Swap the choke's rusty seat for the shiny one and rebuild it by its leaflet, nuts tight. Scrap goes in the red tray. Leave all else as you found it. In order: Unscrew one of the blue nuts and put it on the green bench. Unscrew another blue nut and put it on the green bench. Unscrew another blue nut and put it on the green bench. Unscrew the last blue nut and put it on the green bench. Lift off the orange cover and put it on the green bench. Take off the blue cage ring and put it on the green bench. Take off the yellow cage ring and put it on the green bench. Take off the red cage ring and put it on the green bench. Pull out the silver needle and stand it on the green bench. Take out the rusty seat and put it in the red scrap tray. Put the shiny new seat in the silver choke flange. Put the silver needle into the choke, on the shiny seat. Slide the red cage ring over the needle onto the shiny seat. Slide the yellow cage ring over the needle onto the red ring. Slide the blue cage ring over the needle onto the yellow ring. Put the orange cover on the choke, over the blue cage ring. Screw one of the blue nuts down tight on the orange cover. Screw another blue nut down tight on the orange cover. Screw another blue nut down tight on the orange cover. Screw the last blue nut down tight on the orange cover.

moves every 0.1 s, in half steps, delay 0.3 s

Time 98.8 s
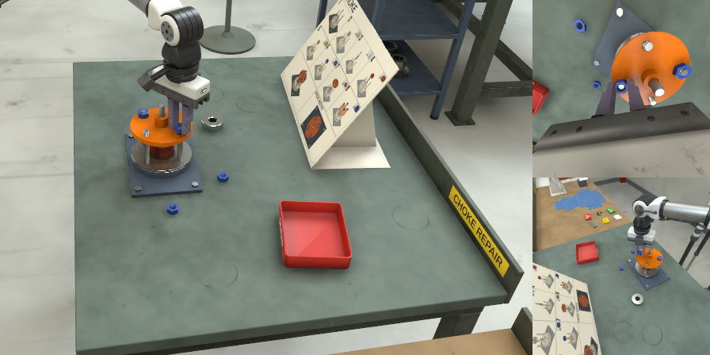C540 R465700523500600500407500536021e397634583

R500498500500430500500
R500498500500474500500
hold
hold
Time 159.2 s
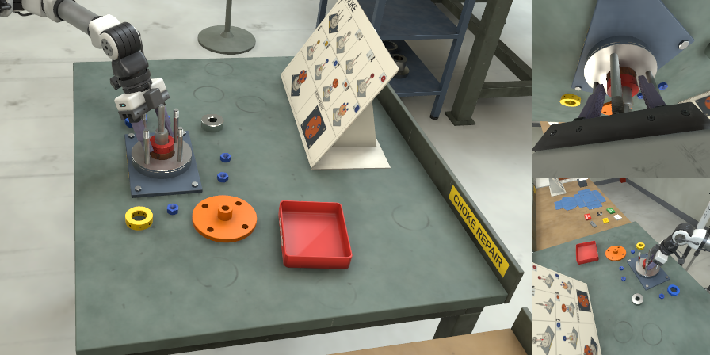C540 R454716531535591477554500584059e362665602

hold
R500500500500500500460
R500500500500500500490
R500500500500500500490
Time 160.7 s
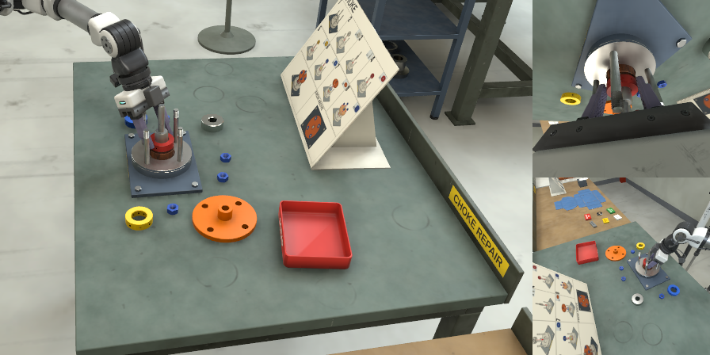C540 R454712531536591477554500584052e362662602

R501412501
R501408504
R498408513
R492424545
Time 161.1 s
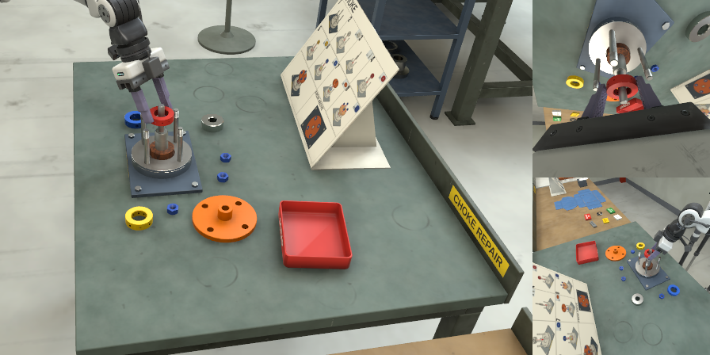C540 R453696531536591477554500584052e363655602

R487446580
R483474605
R483496614
R481516615
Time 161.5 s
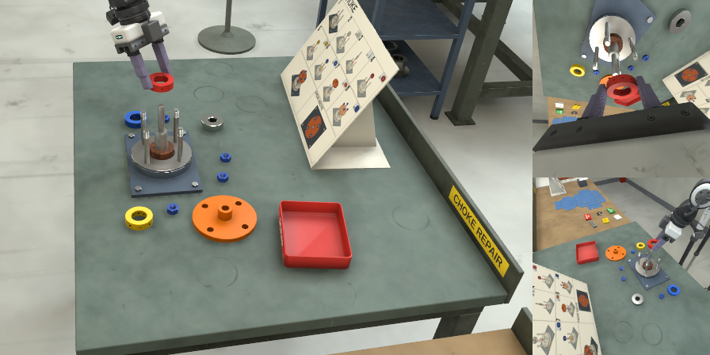C540 R452678540535591477554500584052e358647602

R483528614
R483542608
R483556600
R487574586
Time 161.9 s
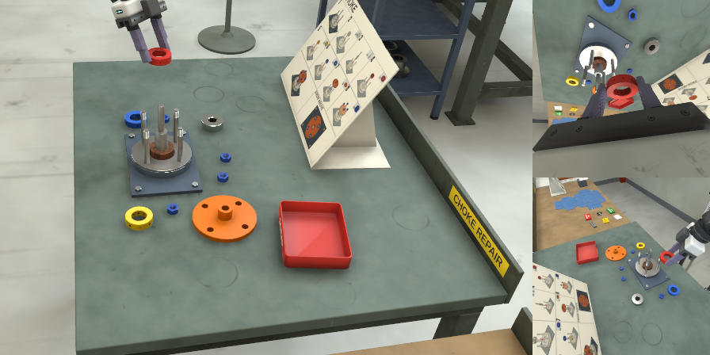C540 R449679561536591477554500584052e347651604

R488588573e473560495
R491600558
R491606544
R493606528
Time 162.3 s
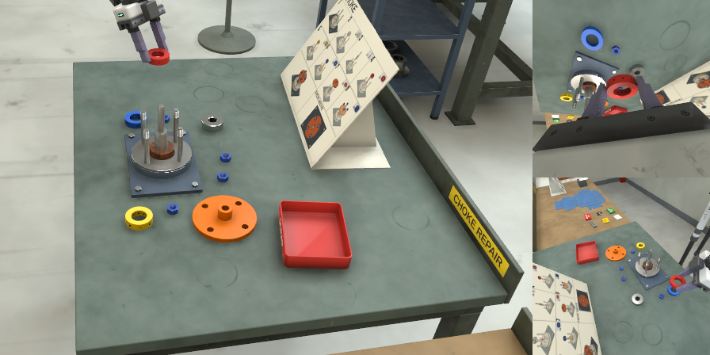C540 R446692581535591477554500584052e338660604

R496598517
R500582508
R498564504
R499544501
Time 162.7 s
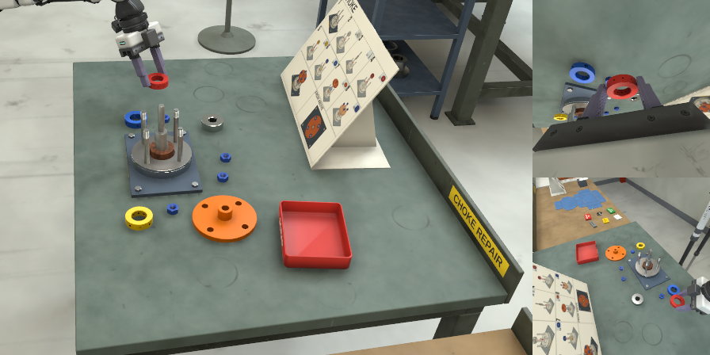C540 R444717590535591477554500584052e333676601

R500528500500500500516
R500514500
hold
hold
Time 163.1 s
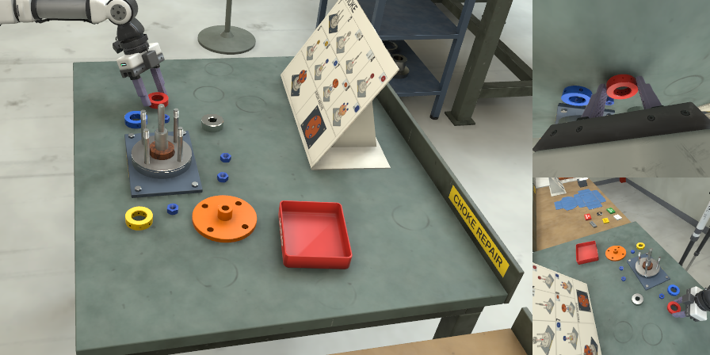C540 R444728590535591477554500584052e333681600

hold
hold
hold
hold
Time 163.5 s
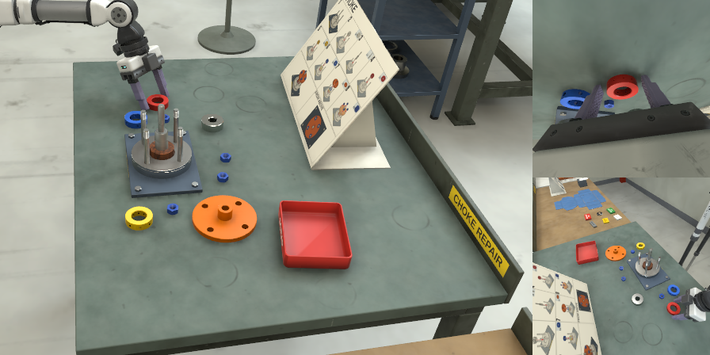C540 R444728590535591477554500584068e333681600

R500476500
R500448497501504501468
R500418492504512504500
R501398483507518507500
R503392470507522510500
R506394454508526512500
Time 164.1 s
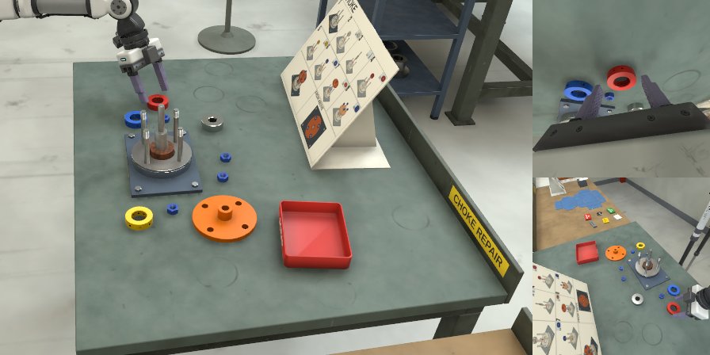C540 R444719590533591477557500582068e334675601

R511406438511530512500
R515418421514532512500
R517436409515534513500e579444495
R518450399515534513500e587448488
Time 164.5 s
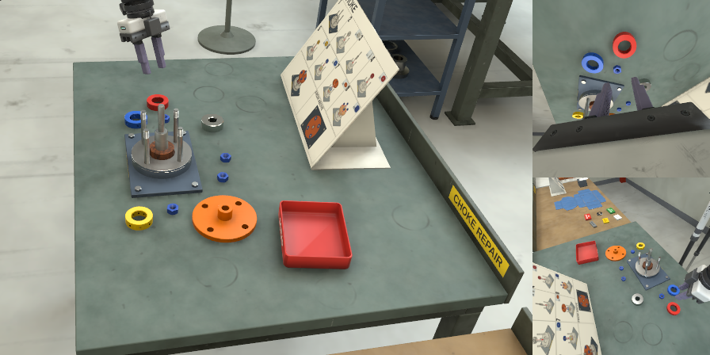C540 R445699582524595478569500572036e341663604

R521466393515534511500
R522478390515534511500
R522490390515532508500
R523498395514530506500
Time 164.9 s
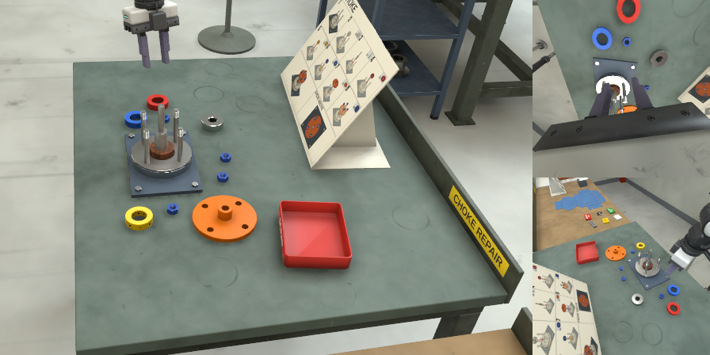C540 R449685560509599486587500550036e362647602

R519504409513526505500
R516508426511522503500
R511512449508516503500
R507514472506510500500
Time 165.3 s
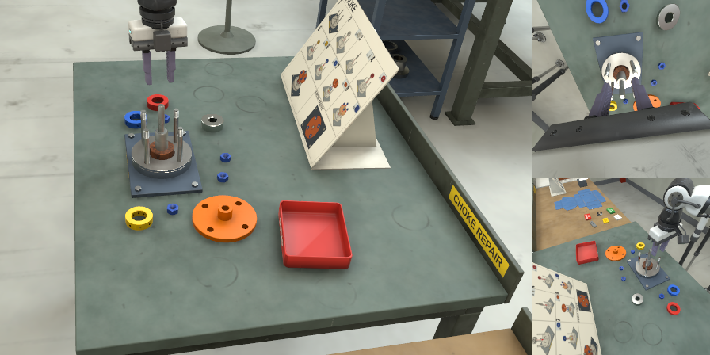C540 R453684540502600494595500532036e376641596

R503510489503506500500
R500504497500502500500
hold
R500500500
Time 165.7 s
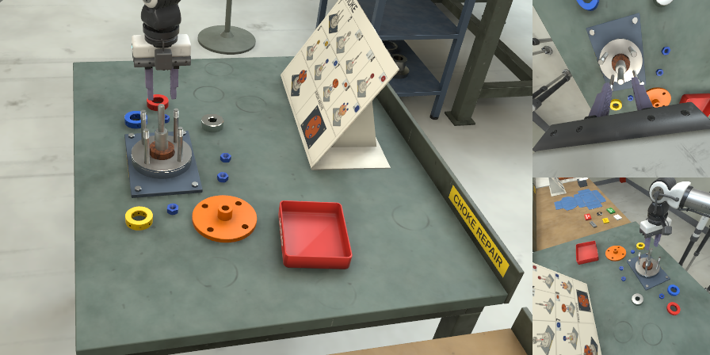C540 R455686531500600500598500522036e387639591

hold
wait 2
R499520499
R497538497
R499546499
